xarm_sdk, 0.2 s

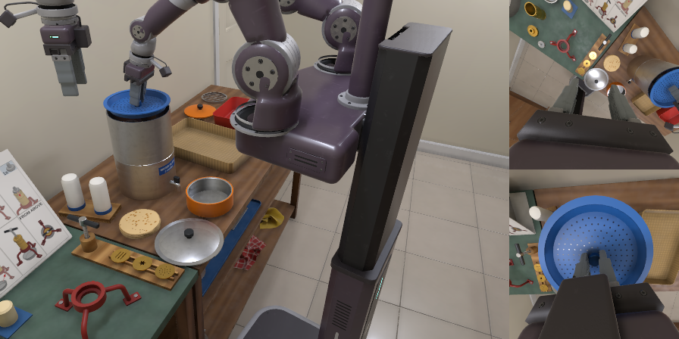R 632 -10 1082, 23 7 -97, 30 -95 0, 21. L 447 311 1272, 0 0 -100, 61 -79 0, 56. Base. Camera -269 782 1579, 43 -72 -54, -85 -53 3
right.set_servo_cartesian([631.9, -10.4, 1082.0, 179.8, -13.8, 17.4])
right.set_gripper_position(190)
left.set_servo_cartesian([446.7, 311.0, 1272.2, 179.8, 0.1, 38.0])
left.set_gripper_position(506)
base.move(0.0, 0.0, 0.0)

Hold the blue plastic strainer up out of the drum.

right.set_servo_cartesian([631.5, -12.2, 1101.8, 179.8, -13.9, 17.4])
right.set_gripper_position(146)
left.set_servo_cartesian([446.5, 311.0, 1272.2, 179.8, 0.1, 38.0])
